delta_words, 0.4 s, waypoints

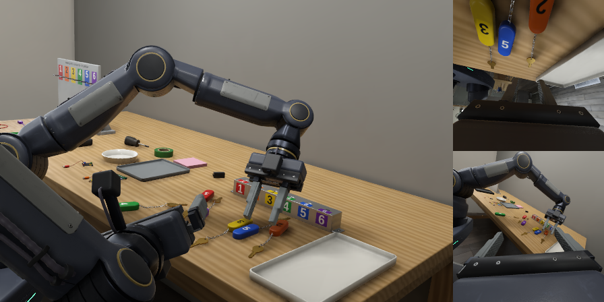R -75 254 611, 9 7 99, 90 -43 -5, 110. L 88 334 846, -30 74 -60, 90 0 -44, 41. Camera 405, 2 24 97, 100 -6 0

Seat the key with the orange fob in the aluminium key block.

R right 0 tipaway 0 L right 2 down 16 near 2 tipaway 0 close 11
